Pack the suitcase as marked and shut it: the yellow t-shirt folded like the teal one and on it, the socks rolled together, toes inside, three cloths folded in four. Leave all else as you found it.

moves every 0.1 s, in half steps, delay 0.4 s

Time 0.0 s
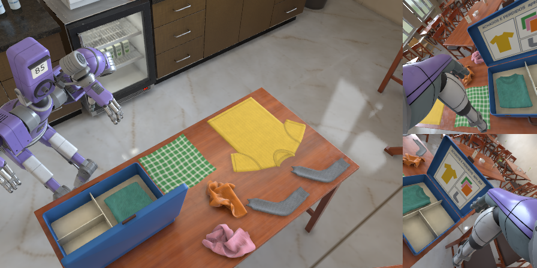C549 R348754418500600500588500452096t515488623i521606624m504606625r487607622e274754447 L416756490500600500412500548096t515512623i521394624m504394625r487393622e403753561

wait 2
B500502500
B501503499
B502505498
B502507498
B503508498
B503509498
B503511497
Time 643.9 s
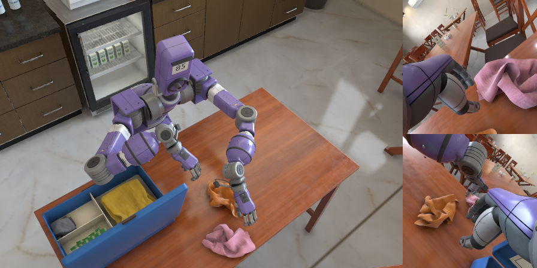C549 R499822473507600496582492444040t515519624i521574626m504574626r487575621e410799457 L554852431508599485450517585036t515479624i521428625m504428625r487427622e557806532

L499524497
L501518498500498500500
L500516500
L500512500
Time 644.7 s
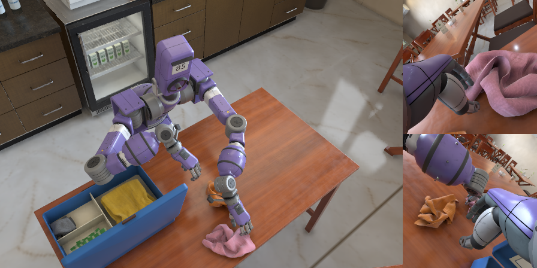C549 R499822473507600496582492444040t515519624i521574626m504574626r487575621e410799457 L551865428508599489440514578036t515479624i521428625m504428625r487427622e549811526

Lt500495500i500504500m500505500r500505500
hold
Lt500495500i500504500r500505500
Lt500496500i500504500m500505500r500505500
Lt500496500i500504500m500505500r500505500
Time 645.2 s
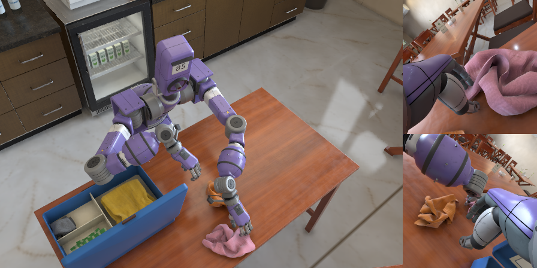C549 R499822473507600496582492444040t515519624i521574626m504574626r487575621e410799457 L551865427508599489440514578034t515478624i521429625m504429625r487428622e549811526

Lt500496500i500504500r500505500
Lt500496500i500504500m500505500r500505500
Lt500496500i500504500m500505500r500505500
Lt500496500i500505500m500505500r500505500
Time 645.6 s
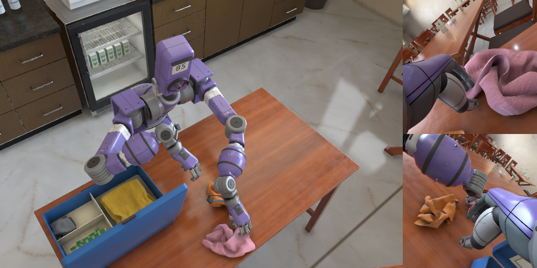C549 R499822473507600496582492444040t515519624i521574626m504574626r487575621e410799457 L551865427508599489440514579024t515473624i521433625m504434625r487434622e549811526

Lt500495500i500505500m500505500r500505500
Lt500495500i500505500m500505500r500505500
Lt500495500i500505500m500505500r500505500
Lt500495500i500505500m500505500r500505500
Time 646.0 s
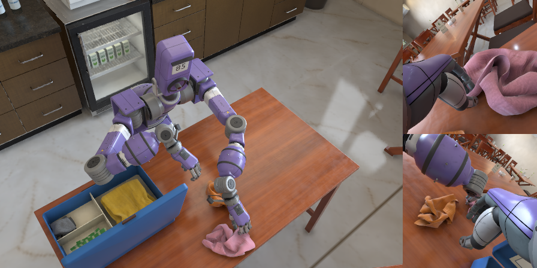C549 R499822473507600496582492444040t515519624i521574626m504574626r487575621e410799457 L552865427508599489440514578014t515468624i521438625m504441625r487440622e549811526

Lt500495500i500505500m500505500r500506500
Lt500495500i500505500m500505500r500506500
Lt500494500i500506499m500505500r500505500
Lt500492499i500507498
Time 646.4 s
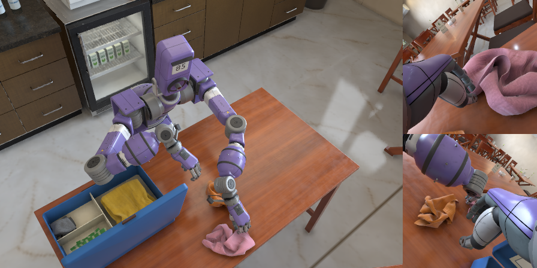C549 R499822473507600496582492444040t515519624i521574626m504574626r487575621e410799457 L552865427508599489440514578001t515462625i521445626m504447625r487447622e549811526

Lt500493498i499505498m500503498
Lt500488496i499508497m501505497
Lt501484494i498511496m501507496
Li499511496
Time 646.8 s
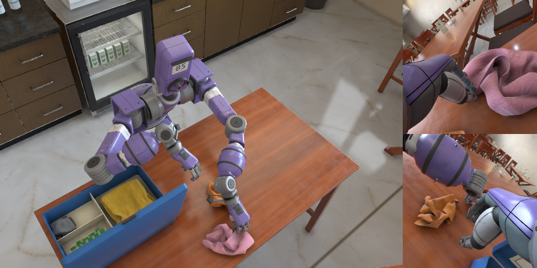C549 R499822473507600496582492444040t515519624i521574626m504574626r487575621e410799457 L551865427508599489440514578000t515461626i521447626m504449627r487452622e549811526

Lt501484494
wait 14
L500498500
L499492502498500499500
L499484502
L499478504497500497500
L498474506
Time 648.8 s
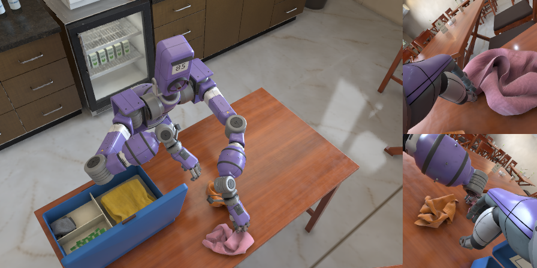C549 R499822473507600496582492444040t515519624i521574626m504574626r487575621e410799457 L551865428508599489440514579000t516461625i521448626m504450626r487453622e549811526

L498472506496500499500
L500468506496502499500
L498466510495504496500e519478512
L497464514493506495500e524474516
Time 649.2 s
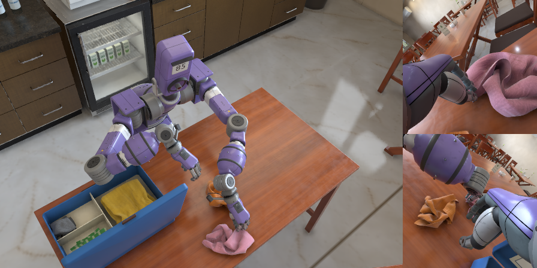C549 R499822473507600496582492444040t515519624i521574626m504574626r487575621e410799457 L551861428510599487440516578000t516461625i522448626m504451626r487453622e551809527

L498458516493506495500
L498454521493506495500
L497452523493504495500
L498450525493504495500
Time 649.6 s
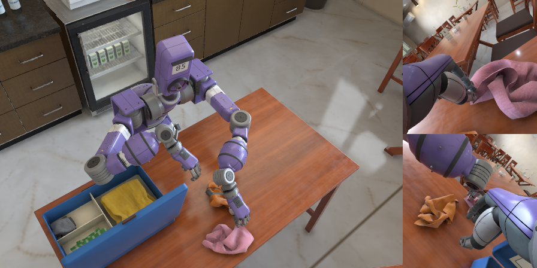C549 R499822473507600496582492444040t515519624i521574626m504574626r487575621e410799457 L551853430512598483442521579000t516461625i522448626m504451626r487453622e555805530

L498448525495506496500
L497456523496504499500
L496468516496502499500e513480516
L499484508
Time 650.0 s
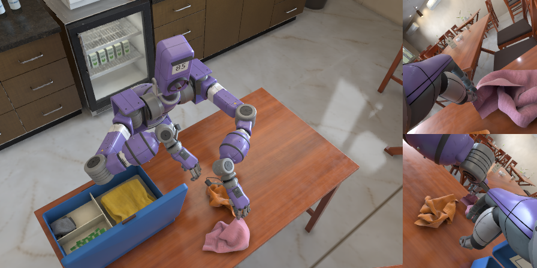C549 R499822473507600496582492444040t515519624i521574626m504574626r487575621e410799457 L550842435516596477446528580000t516461625i522448626m504451626r487453622e561800535

hold
hold
L500500500
hold
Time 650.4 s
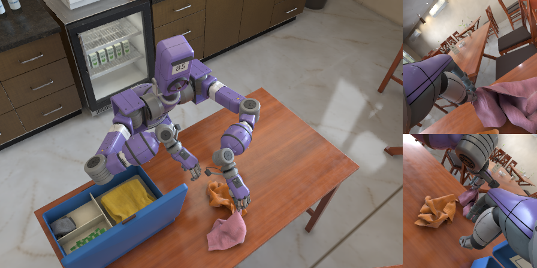C549 R499823473507600496582492444040t515519624i521574626m504574626r487575621e410799457 L550835439517595474449531580000t516461625i522448626m504451626r487453622e564796539

hold
hold
hold
hold
L500480500496502499500
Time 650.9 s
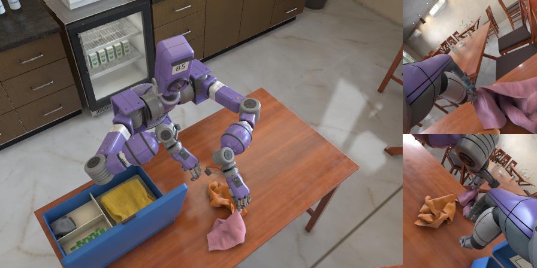C549 R499822473507600496582492444040t515519624i521574626m504574626r487575621e410799457 L550835439517595474449531580000t516461625i522448626m504451626r487453622e564796539

L499458502495502496500
L500438506491500494500
L497428507490500494500e503464510
L496424509490500494500e502460512
L497426512491500494500e503468510
L497428512491500494500e503470514
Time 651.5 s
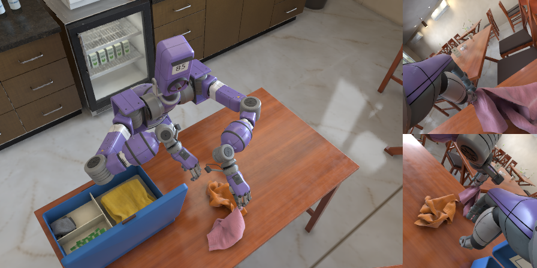C549 R499822473507600496582492444040t515519624i521574626m504574626r487575621e410799457 L550827439519594471450535579000t516461625i522448626m504451626r487453622e565793540

L497432514490500494500e501466513
L495432517490500494500
L496432520490500494500
L497434523491500494500
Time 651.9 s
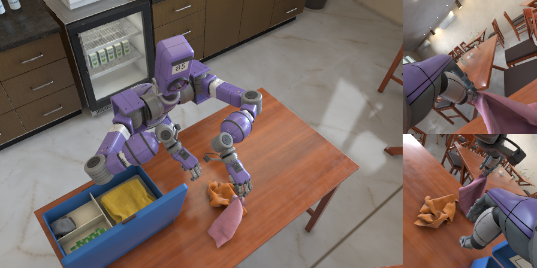C549 R499823473507600496582492444040t515519624i521574626m504574626r487575621e410799457 L550810441523590464452543576000t516461625i522448626m504451626r487453622e565786543

L498434525491500494500
L499432534491500494500e509468532
L502432544490500494500e511468537
L501440552490500494500e514474540
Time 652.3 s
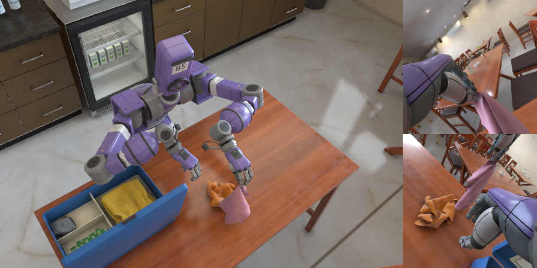C549 R499822473507600496582492444040t515519624i521574626m504574626r487575621e410799457 L549795445527586457454551573000t516461625i522448626m504451626r487453622e566779546

L502452555491500494500e516482541
L501464556493500495500e517486544
L501476561494498498500
L502484565496500499500
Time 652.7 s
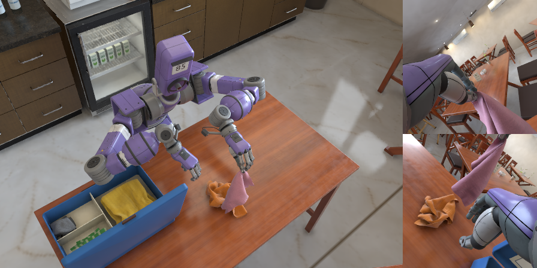C549 R499822473507600496582492444040t515519624i521574626m504574626r487575621e410799457 L549781454531581451457558569000t516461625i521448626m504451626r487453622e569773554

L503490568497500497500
L502494559e520520530
L500498543e515516521
L502502522500500500500e507504516
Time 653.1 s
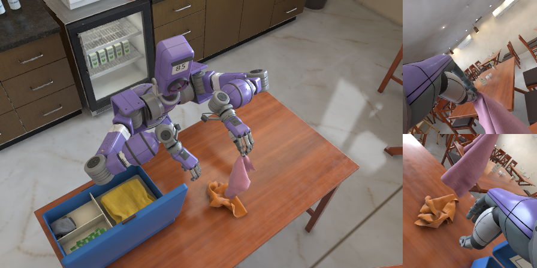C549 R499822473507600496582492444040t515519624i521574626m504574626r487575621e410799457 L549775468533578447458563566000t516461625i521448626m504451626r487453622e573772564

Le502502505
hold
hold
hold
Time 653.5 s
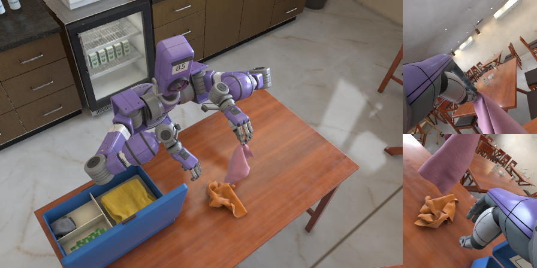C549 R499822473507600496582492444040t515519624i521574626m504574626r487575621e410799457 L550774477534576446459564565000t516461625i521448626m504451626r487453622e576774570

hold
hold
B495499500
B485496500
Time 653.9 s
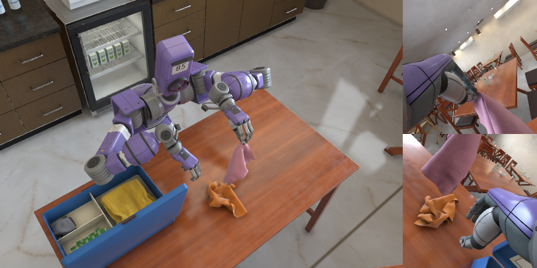C549 R499822473507600496582492444040t515519624i521574626m504574626r487575621e410799457 L550774477534577446459564565000t516461625i521448626m504451626r487453622e576774570

B472493500
B461490500
B452488500
L497498503 B445486500
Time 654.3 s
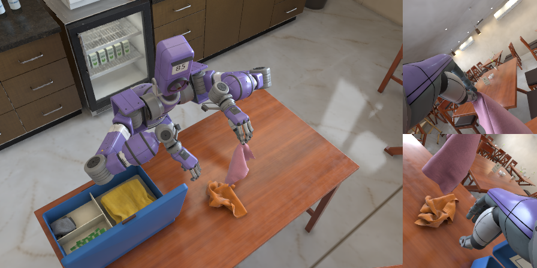C549 R498823474507600496582492444040t515519624i521574626m504574626r487575621e408799459 L548775478534577446459564565000t516461625i521448626m504451626r487453622e574774572

B440485500
B440485500
B440485500
B444486500
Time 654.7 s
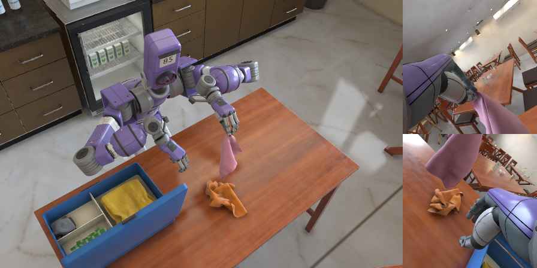C549 R481823487507600496582492444040t515519624i521574626m504574626r487575621e392799471 L532774492534577446459564565000t516461625i521448626m504451626r487453622e558774585

B450488500
B458490500
B468492500
B481495500
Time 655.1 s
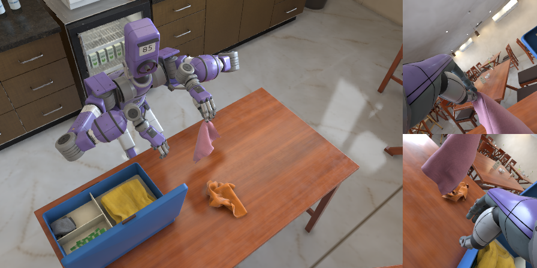C549 R462822502507600496582492444040t515519624i521574626m504574626r487575621e375799484 L512774507534577446459564565000t516461625i521448626m504451626r487453622e541774597

B493498500
hold
hold
hold
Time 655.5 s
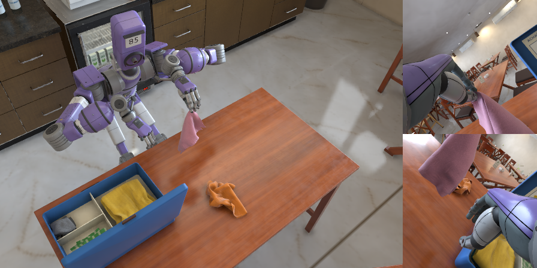C549 R448822513507600495582491444040t515519624i521574626m504574626r487575621e360799496 L498773518535576446459565565000t516461625i521448626m504451626r487453622e526774610

hold
hold
hold
hold
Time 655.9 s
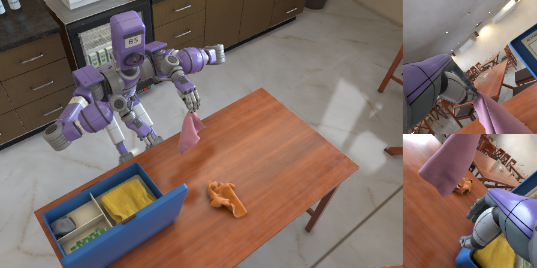C549 R448823513507600496582492444040t515519624i521574626m504574626r487575621e359799497 L498774518534577446459564565000t516461625i521448626m504451626r487453622e525774611

hold
hold
hold
hold
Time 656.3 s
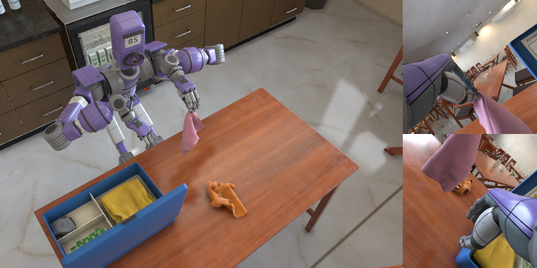C549 R448822513507600496582492444040t515519624i521574626m504574626r487575621e359799497 L498774518534577446459564565000t516461625i521448626m504451626r487453622e525774611

hold
hold
hold
hold
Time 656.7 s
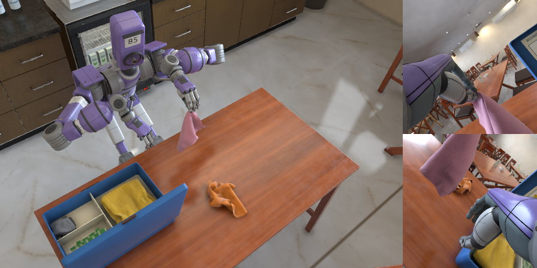C549 R448822513507600496582492444040t515519624i521574626m504574626r487575621e359799498 L498774518534577446459564565000t516461625i521448626m504451626r487453622e525774611

hold
hold
hold
hold
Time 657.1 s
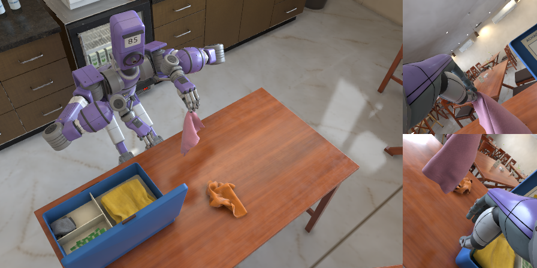C549 R448822513507600496582492444040t515519624i521574626m504574626r487575621e359799498 L498774518534577446459564565000t516461625i521448626m504451626r487453622e525774611

hold
hold
hold
hold
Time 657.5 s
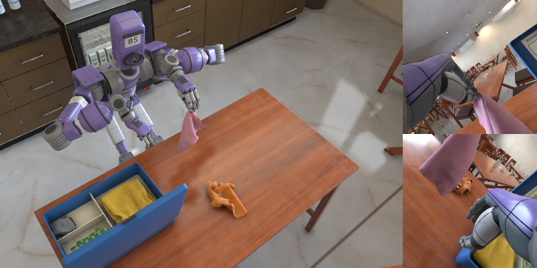C549 R448822513507600496582492444040t515519624i521574626m504574626r487575621e359799498 L498774518534577446459564565000t516461625i521448626m504451626r487453622e525774611

hold
hold
hold
hold
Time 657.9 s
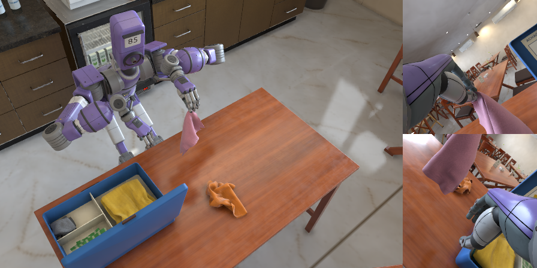C549 R448822513507600496582492444040t515519624i521574626m504574626r487575621e359799498 L498774518534577446459564565000t516461625i521448626m504451626r487453622e525774611

hold
hold
hold
hold
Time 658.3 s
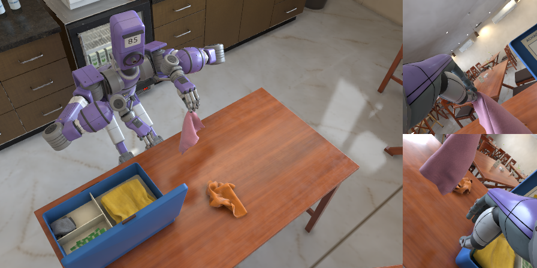C549 R448822513507600496582492444040t515519624i521574626m504574626r487575621e359799498 L498774518534577446459564565000t516461625i521448626m504451626r487453622e525774611

hold
hold
hold
hold
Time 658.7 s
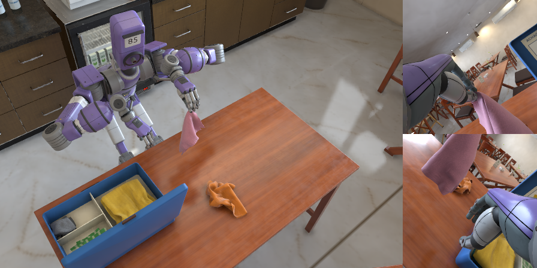C549 R448822513507600496582492444040t515519624i521574626m504574626r487575621e359799498 L498774518534577446459564565000t516461625i521448626m504451626r487453622e525774611

hold
hold
hold
R505500498506504496500t500501500i500498500m500498500r500499500 L502498501500506500500
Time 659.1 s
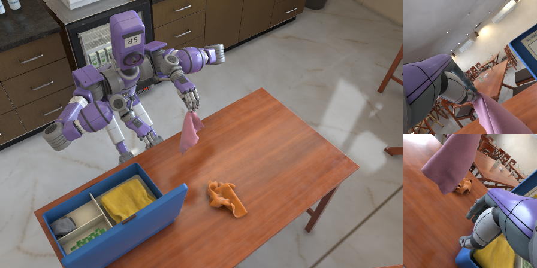C549 R448822513507600496582492444040t515519624i521574626m504574626r487575621e359799498 L498774518534577446459564565000t516461625i521448626m504451626r487453622e525774611

R512502496514508493500t500505500i500494500m500495500r500495500 L502498501500512500500
R517504494519510490500m500495500 L504498501500518500500
R521504491524514488500t500505500i500494500m500495500r500495500 L506496502500520500500
R523504492525514486500t500504500i500495500m500495500r500495500 L506496500500522500500
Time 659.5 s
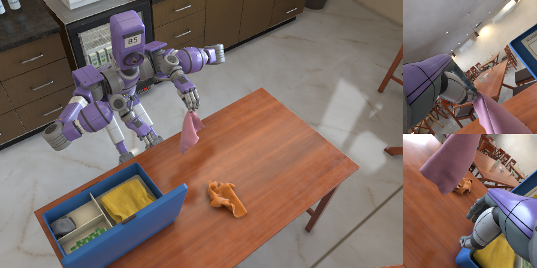C549 R448822513508600497582492443040t515519624i521574626m504574626r487575621e359800498 L498774518534577445460564565000t516461625i521448626m504451626r487453622e525775611

R523504492525514486500t500504500i500497500 L506496500500524500500
R523504492525514486500t500503499i500497499m500499499r500497500 L506496500499522502500
R523504492525514486500t500508498i500495499m500497499 L506494502499522502500
R523506492525516486500t500501500i501500500m499500500 L506496500500524500500
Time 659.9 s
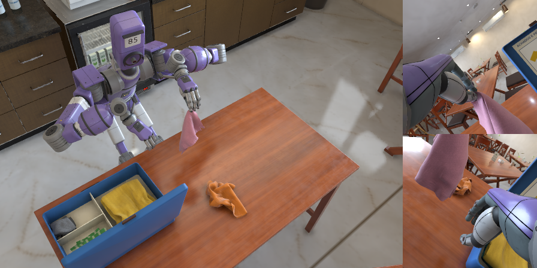C549 R453823512517598513575496434028t515525624i521567626m504567626r487569621e359803497 L499773518525577441470564571000t516461625i522448626m504451626r487453622e528778617

R522506494524516488500i500502501m500500501 L506498500500522500500
R522506494527514487500 L506496500500522500500
R522506494525514486500i500501500 L504496500500522500500e505508524
R520506493524514488500 L504496500500522500500
